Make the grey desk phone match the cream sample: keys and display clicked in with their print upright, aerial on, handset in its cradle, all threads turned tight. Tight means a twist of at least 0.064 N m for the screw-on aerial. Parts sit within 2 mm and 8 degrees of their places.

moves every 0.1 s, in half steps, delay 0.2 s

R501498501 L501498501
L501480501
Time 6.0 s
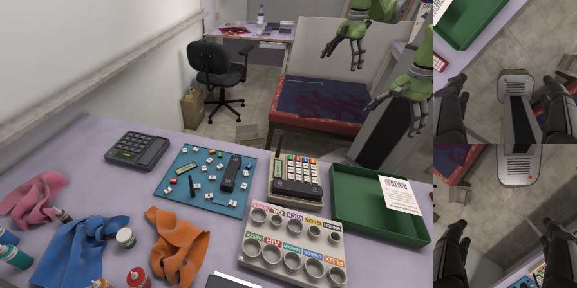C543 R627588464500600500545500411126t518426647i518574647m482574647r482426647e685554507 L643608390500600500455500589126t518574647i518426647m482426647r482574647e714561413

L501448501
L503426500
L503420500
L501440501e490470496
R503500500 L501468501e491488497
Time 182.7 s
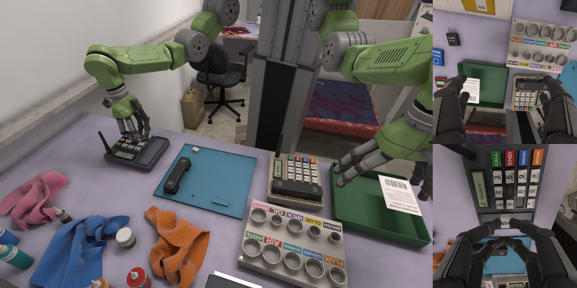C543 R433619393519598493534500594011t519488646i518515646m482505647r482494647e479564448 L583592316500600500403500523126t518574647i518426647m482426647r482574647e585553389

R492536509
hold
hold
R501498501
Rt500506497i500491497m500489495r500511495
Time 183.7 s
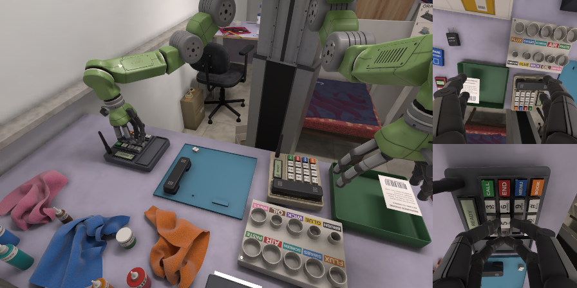C543 R425631399518598494532500595013t519487646i518516646m482506647r482492647e475566449 L583592316500600500403500523126t518574647i518426647m482426647r482574647e585553389

R501498501t500493501i500506500m500507500r500493500
R501492501t500485501i500513500m500517500r500485500
R501488501t500483501i500515501
R500490500t500492500i500508500
Rt500502500i500499500
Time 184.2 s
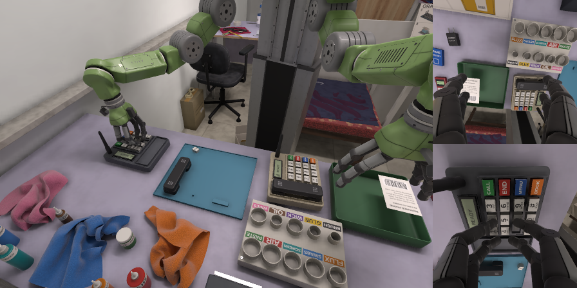C543 R425630399518598494532500595032t519477647i518525646m482517647r482482647e475566449 L583592316500600500403500523126t518574647i518426647m482426647r482574647e585553389

Ri500495500
R502498504i500495500
hold
R500498500497500500500i500498500
R500496486487502505500
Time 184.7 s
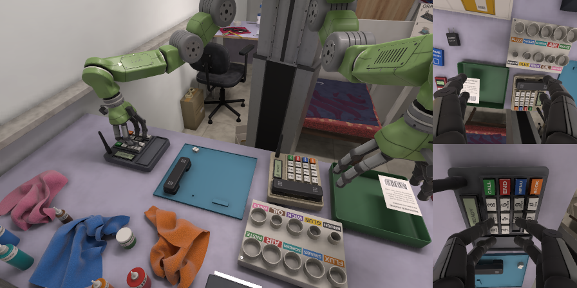C543 R425630399519598494532500595034t519475647i518525646m482524647r482476647e475565449 L583592316500600500403500523126t518574647i518426647m482426647r482574647e585553390

R499496475480504506500
R499500480485502505500
R500506494
R500518500499500501500
R501530501
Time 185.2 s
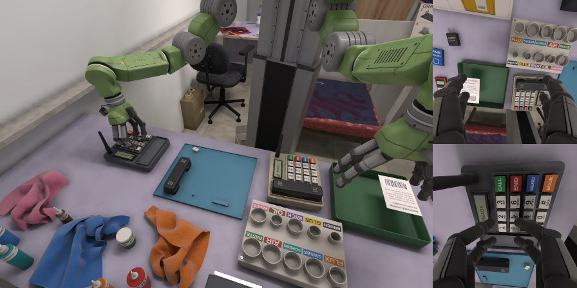C543 R424630395516598484533510594032t519476647i518524646m482524647r482476647e477567451 L583592316500600500403500523126t518574647i518426647m482426647r482574647e585553389

R503528503
hold
Ri500503504
Ri500504505
R501514501i500505506
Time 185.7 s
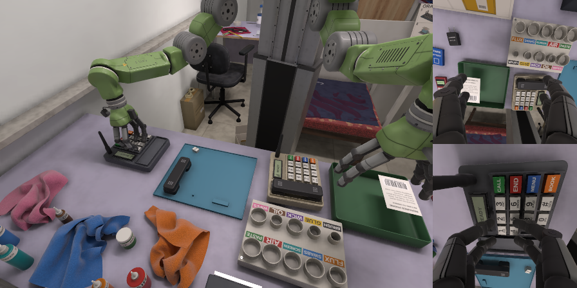C543 R425631395514598485533510594029t519476647i518521643m482524647r482476647e477568450 L584592316500600499403500523126t518574647i518426647m482426647r482574647e585553389

R513488501499492499500i500505506
R531462499500482503500i500506505
R566464497503460511500i500506503
R599480494505438521500i500500499
R620502495505424527500i500497498
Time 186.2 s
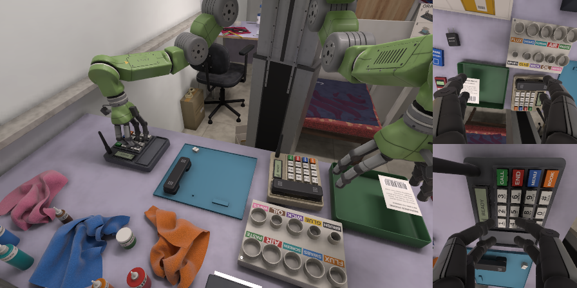C543 R428627394513598487525510596035t519476647i518526649m482524647r482476647e479568451 L583592315500600500403500523126t518574647i518426647m482426647r482574647e585553389

R622508494504422528500
R617512495501424528500
R613514497496424527500i500500499
R610520497492424526500i500500499
R605526497488428524500
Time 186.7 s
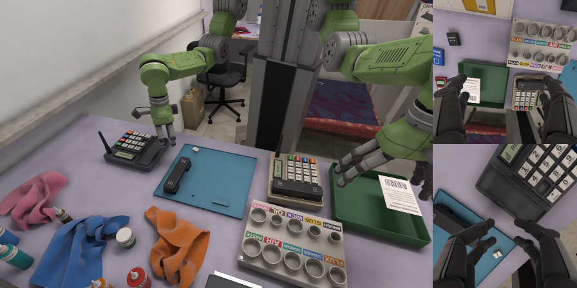C543 R457628393494600493459504591032t519476647i518524647m482524647r482476647e499572461 L583592316500600500403500523126t518574647i518426647m482426647r482574647e585553389

R579532501489446517500
R550534503492466509500
R521524501494484503500
hold
hold
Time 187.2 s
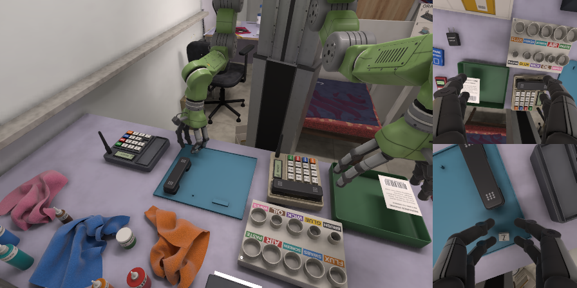C543 R477635392484597480421500562032t519476647i518524647m482524647r482476647e509575478 L583592316500600500403500523126t518574647i518426647m482426647r482574647e585553389

R499498501500500500500
hold
hold
R500514503t500503500i500497500m500496500r500504500
R500524503t500505500i500495500m500494500r500506500
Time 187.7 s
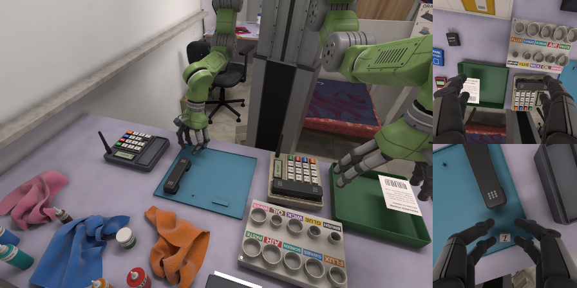C543 R477635392484597479421500561032t519476647i518524647m482524647r482476647e510575478 L583592316500600500403500523126t518574647i518426647m482426647r482574647e585553389

R500520503t500505500m500494500r500506500
Rt500505500i500495500m500494500r500506500
Rt500505500i500495500m500494500r500506500
Rt500505500i500495500m500498499r500501499
R500500503500498500500t500505500i500495500m500499499r500501499
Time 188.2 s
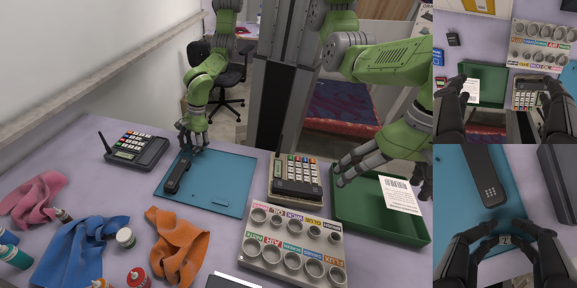C543 R477639392484597480421500561020t519482647i518518647m482518647r482482647e510576478 L583592316500600500403500523126t518574647i518426647m482426647r482574647e585553389

Rt500505500i500495500
Rt500505500i500495500
Rt500505500i500495500
Rt500505500i500495500
Rt500505500i500495500
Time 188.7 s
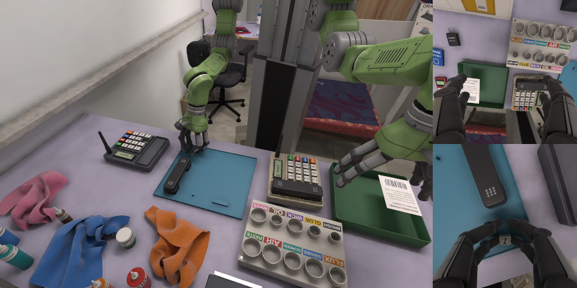C543 R477639392484597479420500560005t519490647i518511647m482518647r482482647e510576479 L583592316500600500403500523126t518574647i518426647m482426647r482574647e585553389

Rt500501499i500499499m500497499r500503499
Rt500503498i500494497m500492497r500508497
Rt500507496i500489494m500487495r500513495
R501498501t500508496i500488494m500485495r500514495
R501492501t500502499i500497499m500494499r500505499
R499484501500504500500
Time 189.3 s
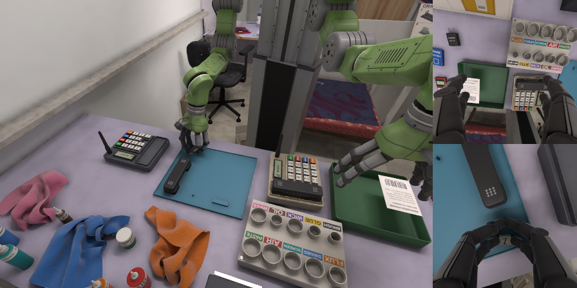C543 R477639392484597479420500560000t519494646i518507646m482517646r482483646e510576479 L583592316500600500403500523126t518574647i518426647m482426647r482574647e585553389

R490470505500516500500t500501499i500498499m500495498
R480458509500534500500r500506498
R465462514500564500500
R454474517500588500500
R445482517500602500500
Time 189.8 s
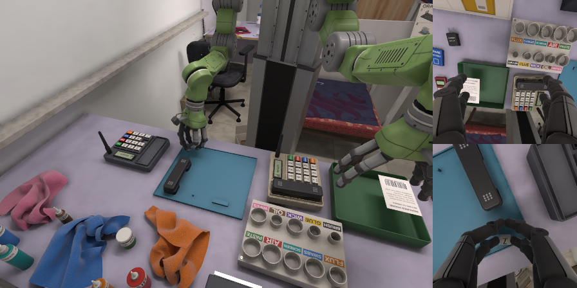C543 R475633393482597481428500569000t519494646i518507646m482517647r482482647e509575478 L583592316500600500403500523126t518574647i518426647m482426647r482574647e585553389

R444488518500604500500
R443490520501604501500i500497499
R443492520501604501500
R441492519501602501500
R440494520501602501500
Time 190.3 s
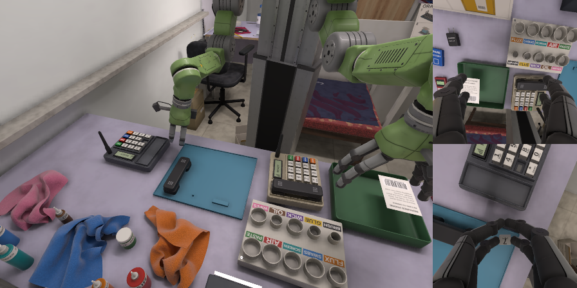C543 R461629397475597501505501600000t519494646i518507646m482517647r482483647e506575468 L583592316500600500403500523126t518574647i518426647m482426647r482574647e585553389

R440494520501602501500
R441494521500604500500
R440494520500604500500
R440494523500602500500
R440496523501602501500
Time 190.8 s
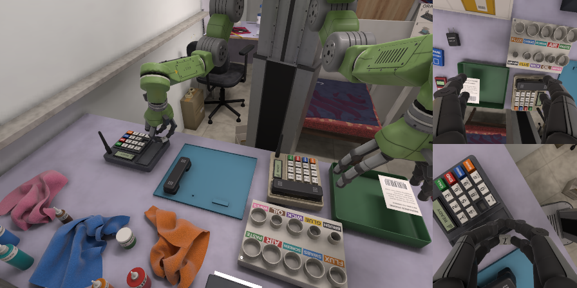C543 R446628402485597521582500557000t519494646i518507646m482517647r482483647e496572455 L583592316500600500403500523126t518574647i518426647m482426647r482574647e585553389

R444502521501598501500
R457514517500574500500
R473520511499546501500
R489516506499522501500
hold
